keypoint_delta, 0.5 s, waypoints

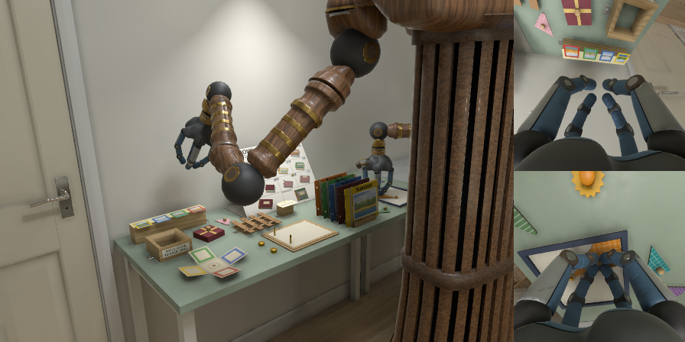R 522 619 1781, 0 100 0, 34 0 94, 8, tips 0 -14 178, 14 0 178, 0 13 178, -13 0 178. L -257 346 1415, -46 85 27, 0 31 -95, 24, tips 0 22 179, 22 0 179, 0 -22 179, -21 0 179. Camera 646, -1 27 96, 100 5 0

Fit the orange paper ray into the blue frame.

R500499500497501493501501506t500496500i503500500m500504500r497500500 L500500500500502496500499504t500500501i500500500m500500501r500500500
